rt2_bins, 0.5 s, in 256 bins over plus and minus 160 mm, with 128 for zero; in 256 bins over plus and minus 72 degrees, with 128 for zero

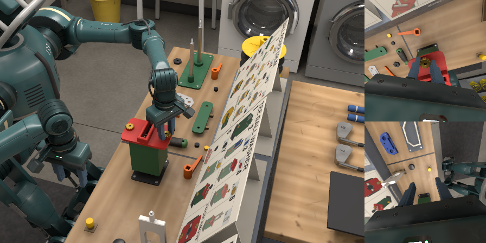R 379 -308 300, 1 0 -100, -100 0 -1, 50. L 517 4 199, 1 1 -100, -53 -85 -1, 26. Base. Camera 823 -865 1137, -20 69 -69, 96 29 1

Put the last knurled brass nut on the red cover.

0 128 128 128 128 128 128 138 128 128 127 128 128 128 170 128 128 128
